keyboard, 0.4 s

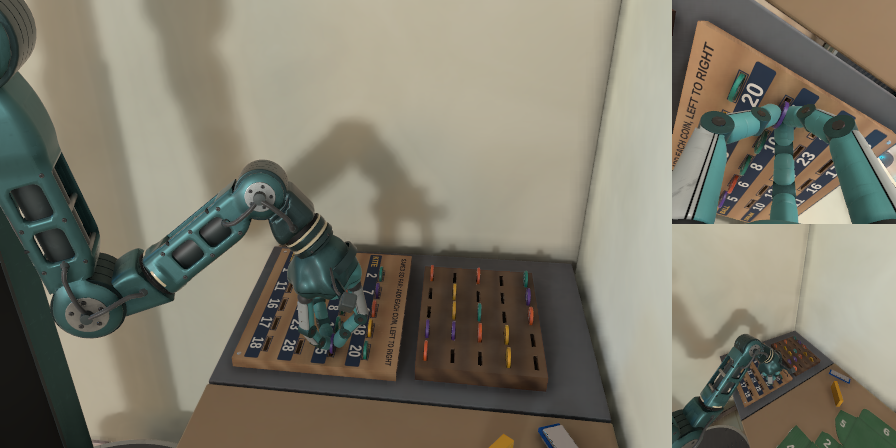R -32 590 725, 2 100 0, -99 2 17, 0, tips 0 -12 152, 6 3 151, -6 3 151. Base. Camera 628, -2 49 87, 100 4 0

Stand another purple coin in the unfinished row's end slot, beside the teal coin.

> f4 x1 index 2 1 2 middle -2 1 2
